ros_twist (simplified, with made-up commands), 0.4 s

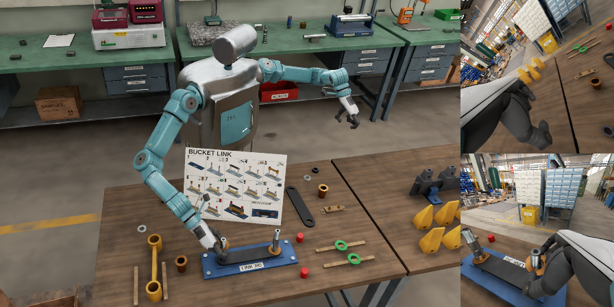R 564 -450 108, 28 57 -77, 89 -45 -1, 27, tips 16 18 107, 16 75 108, 7 45 64. L 521 322 272, 0 0 -100, -100 7 0, 33, tips 15 -14 109, 15 -80 110, 7 -44 74. Base. Camera 1123 -939 1118, -58 53 -62, 67 75 2

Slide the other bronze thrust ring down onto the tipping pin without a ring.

right_twist: {linear: {x: 0.002, y: 0.010, z: -0.004}, angular: {x: 0.00, y: 0.00, z: 0.00}}
right_gripper: {position: 0.011}
right_thumb: {thumb_x: 0.000, thumb_y: 0.000, thumb_z: 0.000}
right_index: {index_x: 0.000, index_y: 0.000, index_z: 0.000}
right_middle: {middle_x: 0.000, middle_y: 0.000, middle_z: 0.000}
left_twist: {linear: {x: 0.000, y: 0.000, z: 0.000}, angular: {x: 0.00, y: 0.00, z: 0.00}}
left_gripper: {position: 0.033}
left_thumb: {thumb_x: 0.000, thumb_y: 0.000, thumb_z: 0.000}
left_index: {index_x: 0.000, index_y: 0.000, index_z: 0.000}
left_middle: {middle_x: 0.000, middle_y: 0.000, middle_z: 0.000}
cmd_vel: {linear: {x: 0.000, y: 0.000}, angular: {z: 0.000}}
